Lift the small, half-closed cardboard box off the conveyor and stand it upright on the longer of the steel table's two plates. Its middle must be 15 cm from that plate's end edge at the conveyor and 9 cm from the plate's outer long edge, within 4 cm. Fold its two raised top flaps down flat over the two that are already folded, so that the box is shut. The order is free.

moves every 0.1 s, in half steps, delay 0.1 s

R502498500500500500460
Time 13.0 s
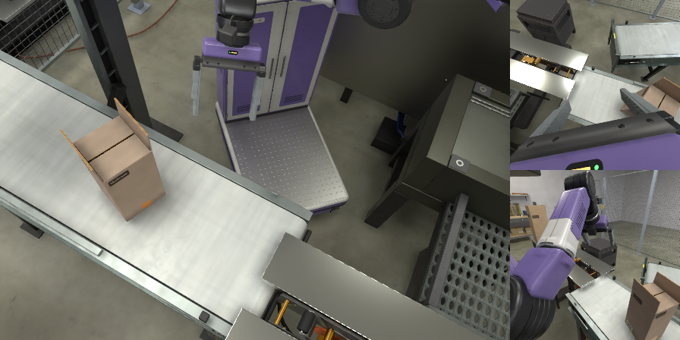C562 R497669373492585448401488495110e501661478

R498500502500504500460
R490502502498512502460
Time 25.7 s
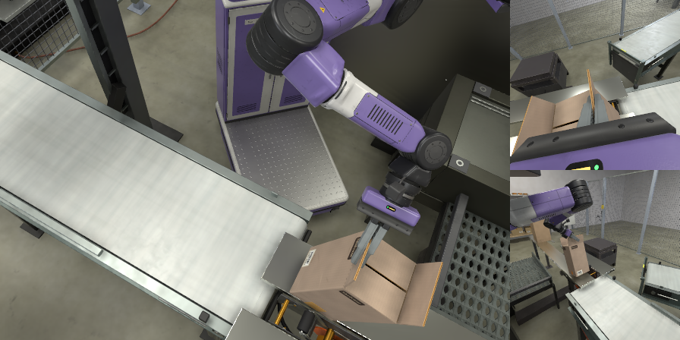C562 R568697305465565433412501547003e522616379

R435518538
R443518534
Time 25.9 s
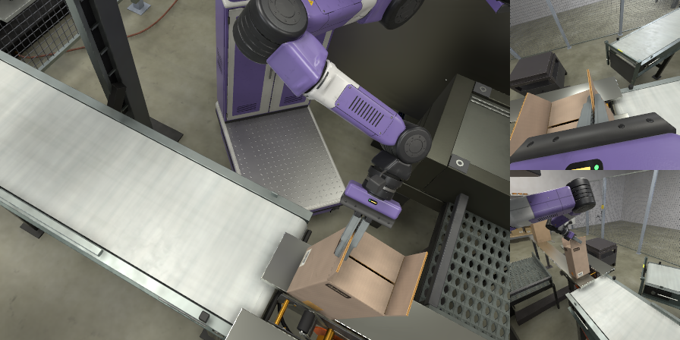C562 R560699309465566433412501547003e516616385

R453518527e471500541
R463514521
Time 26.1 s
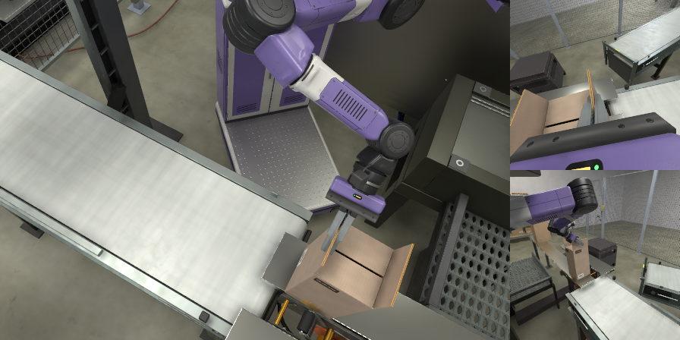C562 R553702313465566433412501547003e510617393

R474510515500500502500
R486504510
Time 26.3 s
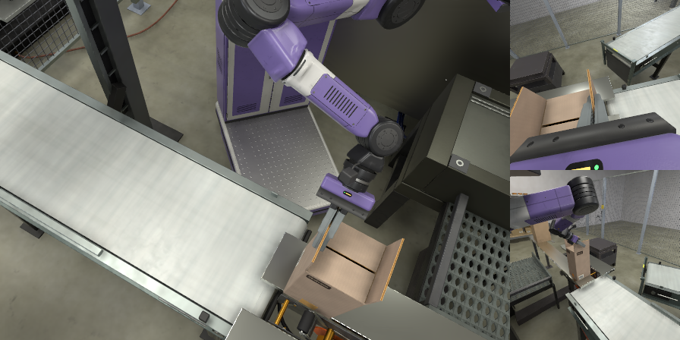C562 R551703314465566433412500547003e509617395

hold
hold
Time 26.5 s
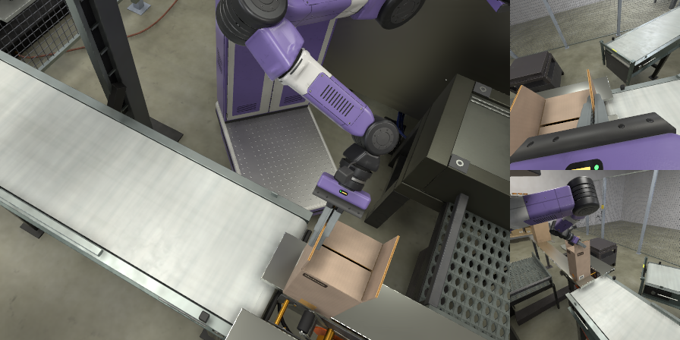C562 R549703315464566433412500547003e508617396

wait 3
R504496500
hold
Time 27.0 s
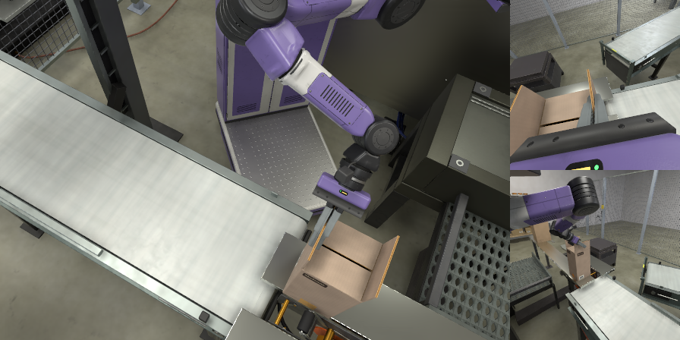C562 R549703315464566433412500547003e508617396

R502498500
hold
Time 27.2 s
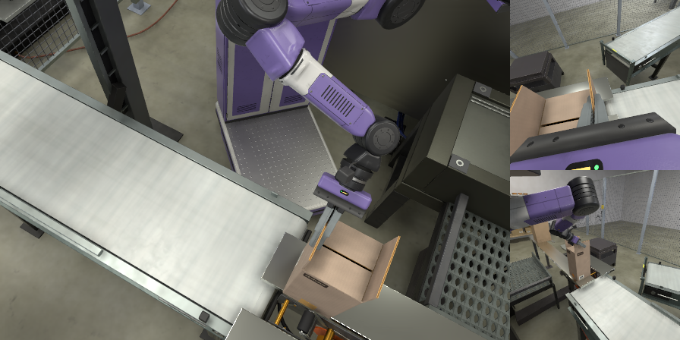C562 R550703314464566433412500547003e508617396

hold
R502498502500500500540
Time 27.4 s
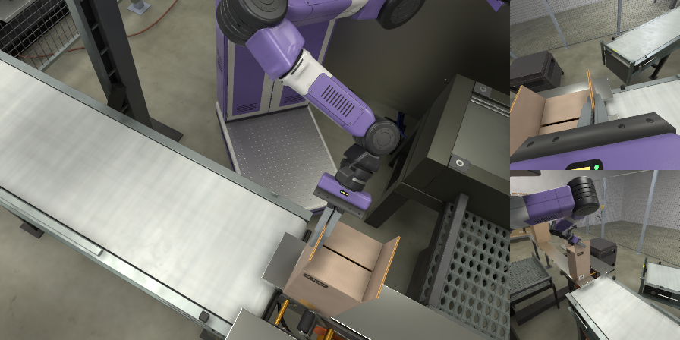C562 R550703314464566434412500547003e508617396

R502498502500500500540
R500498500500500500540
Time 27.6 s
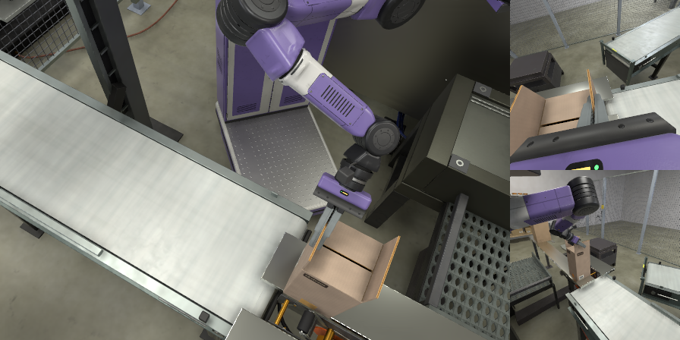C562 R550703315464566434412500547011e508617396

R500498502500500500522
hold
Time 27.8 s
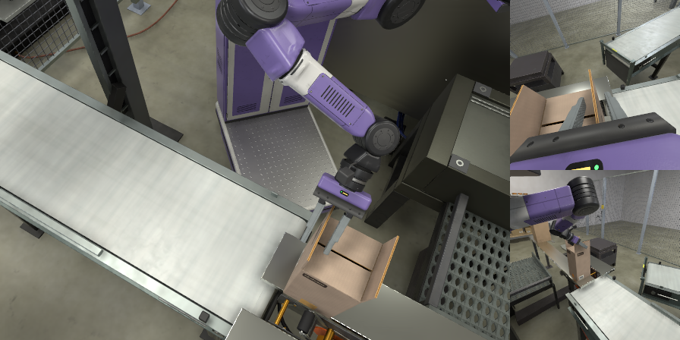C562 R550703314464566434412500547044e508617396

hold
R502494500
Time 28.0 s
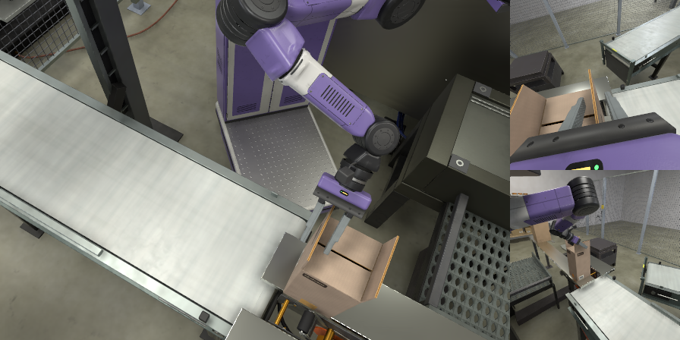C562 R550703315464566434412500547044e508617396

R506478500
R510462500
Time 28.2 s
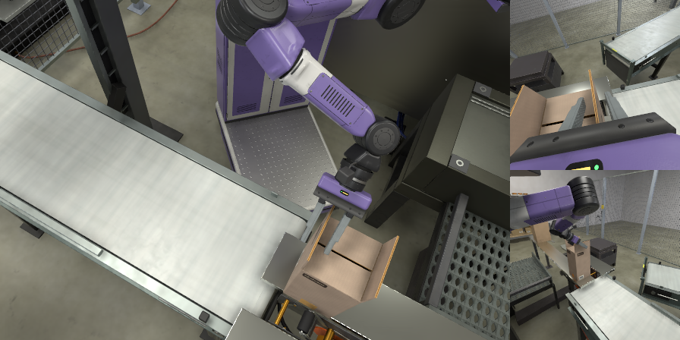C562 R550703314464566434412500547044e508617396

R518456498
R524460493e510488492
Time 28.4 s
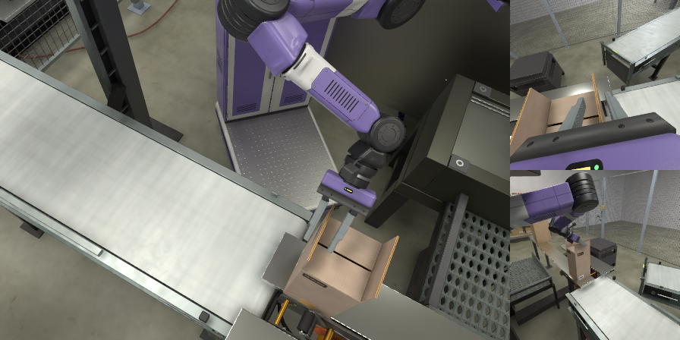C562 R552697314464566434412500547044e510613396

R532476489e506518482
R536494485e513528468
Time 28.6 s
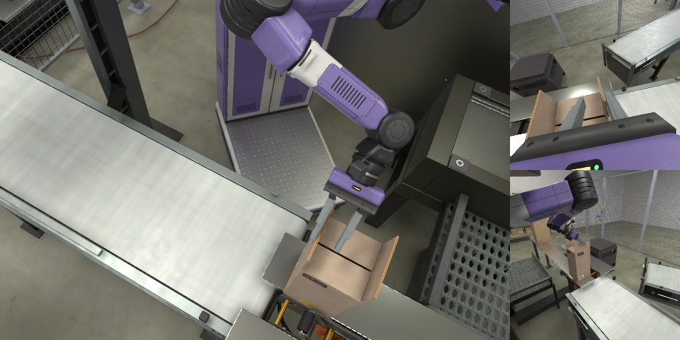C562 R554694313464566434412500547044e510613395

R536506481
R534512481
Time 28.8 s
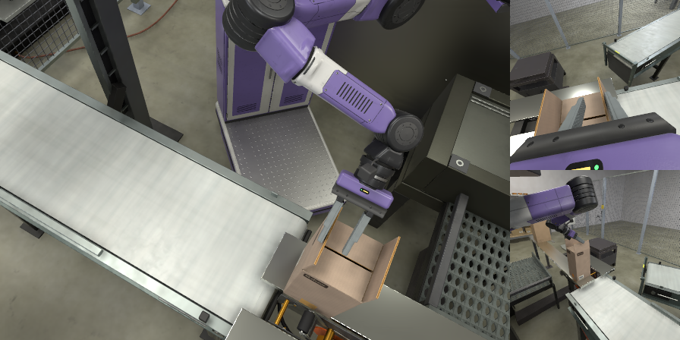C562 R558695311464566434412500547044e511616392

R532516483
R530520487
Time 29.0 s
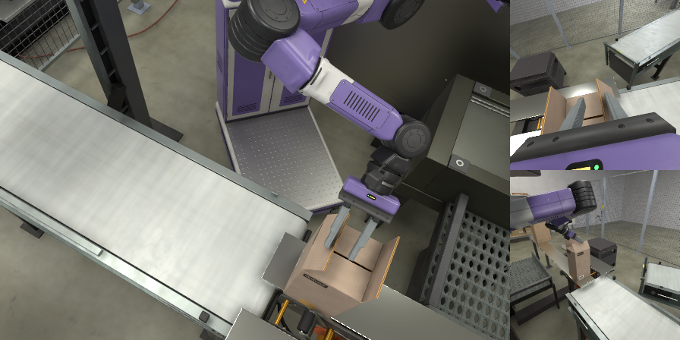C562 R561696309464566434412500547044e514618388

R526524489
R522520491
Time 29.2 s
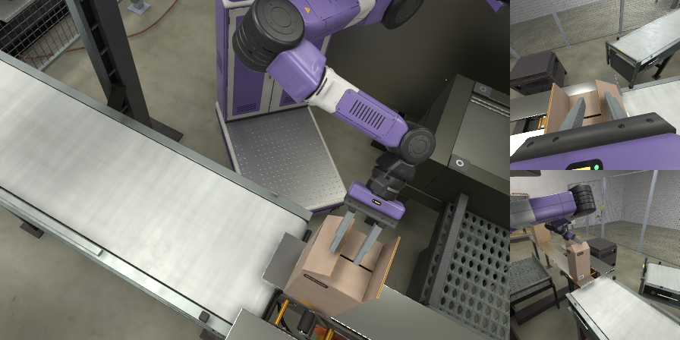C562 R565700307464566434412500547044e517622383

R518494492
R516462494
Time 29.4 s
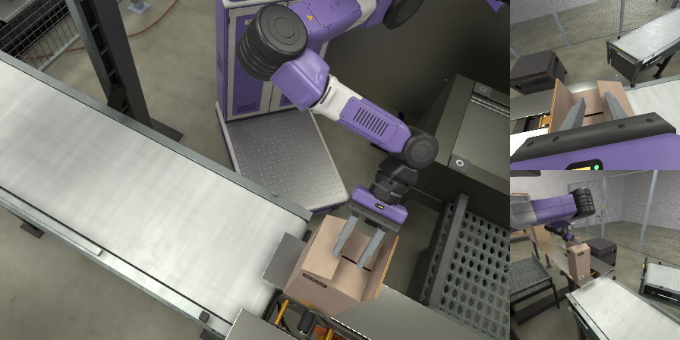C562 R567700306464566434412500547044e518623381

R522432491e514454498
R530422485e522448493
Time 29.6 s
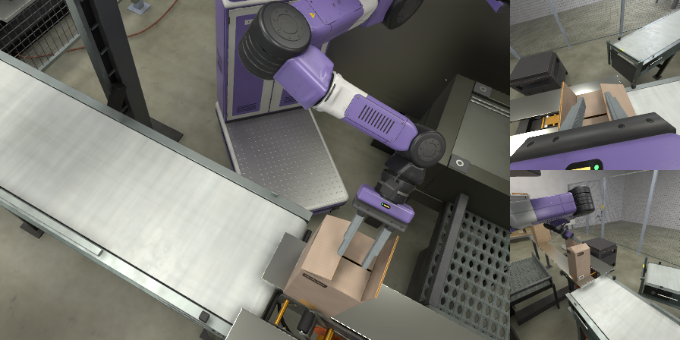C562 R568696306464566434412500547044e519621381

R547438475e539466473
R563466466e551490455
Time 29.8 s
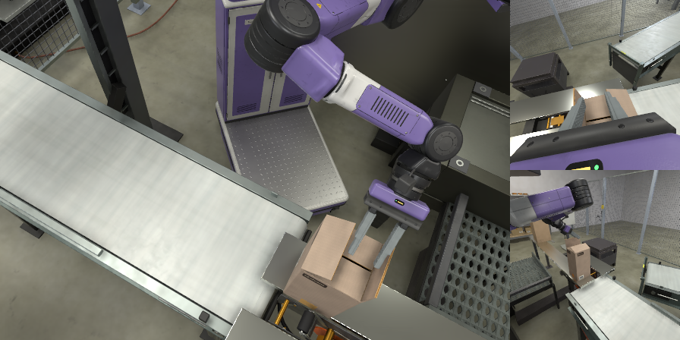C562 R572688304464566434412500547044e521615380

R561496470e549508453
R543518479e539518461
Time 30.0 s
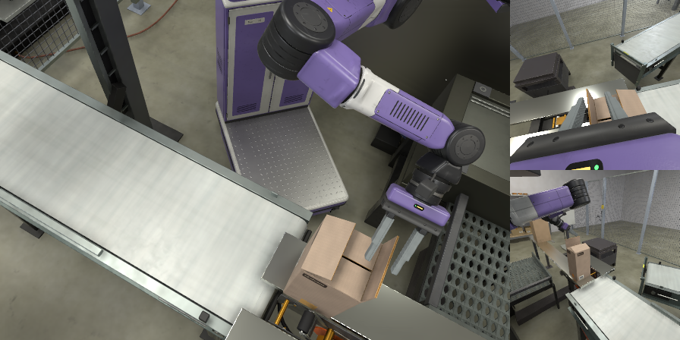C562 R581686299464566434412500547044e529615373

R516536494
R492544506
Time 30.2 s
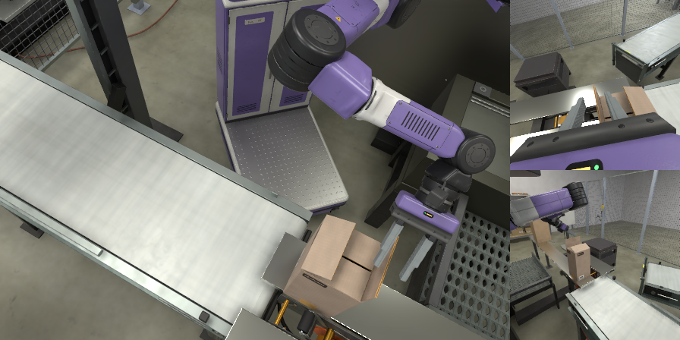C562 R583690298464566434412499547044e531617370

R474530515
R465512521
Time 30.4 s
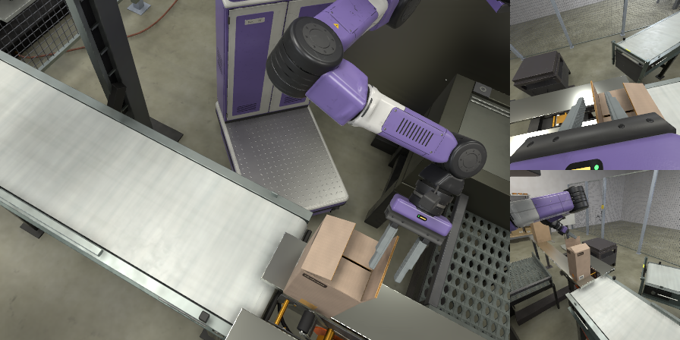C562 R581694299464566434412500547044e529620371

R463504523
R463506521
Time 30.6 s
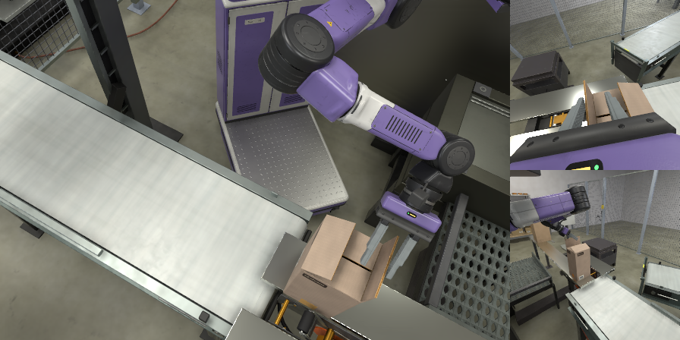C562 R576695301464566434412500547044e526620374

R465512521
R468518519
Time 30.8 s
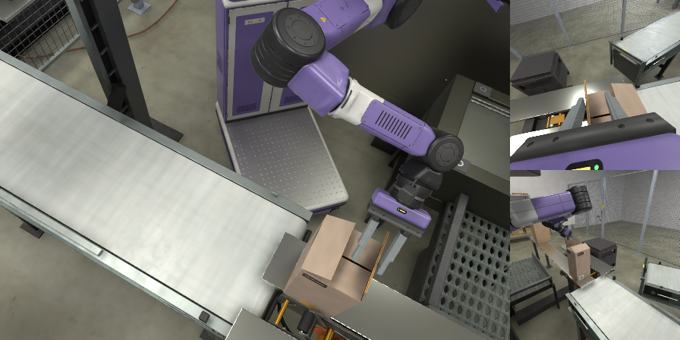C562 R573696303465566434412500547044e524620376

R472526517
R476532515e484514512
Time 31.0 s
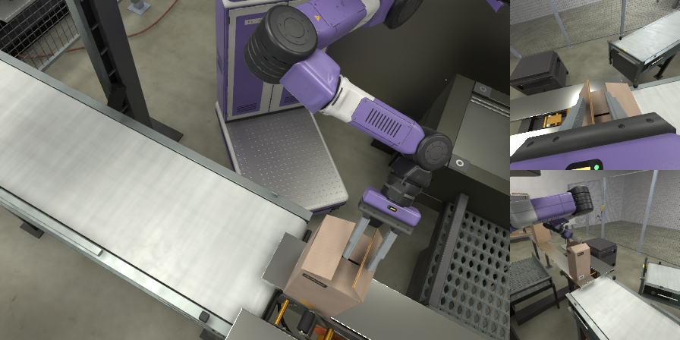C562 R569699305464566434412500547044e520622379

R484534512e490514506
R492528506e504504496
